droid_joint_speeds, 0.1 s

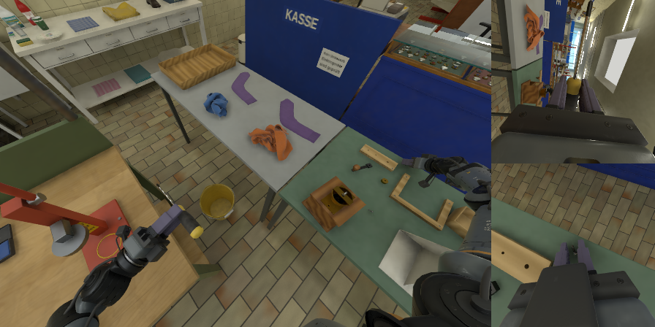R joints 48 82 -126 33 18 24 141, 276 -948 19, 50 -38 -78, -61 -79 0, 20. L joints 41 73 -77 133 16 13 -32, 407 84 267, 42 -90 9, -3 8 100, 27. Torso joints 413. Base. Camera 222 -29 711, 48 -22 -85, -42 -91 0

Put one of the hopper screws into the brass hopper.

[-0.21, -0.06, 0.08, -0.15, 0.12, 0.04, 0.15, 0.79, 0.00, 0.00, 0.00, 0.00, 0.00, 0.00, 0.00, 1.00, 0.000, 0.000, 0.000, 0.00]
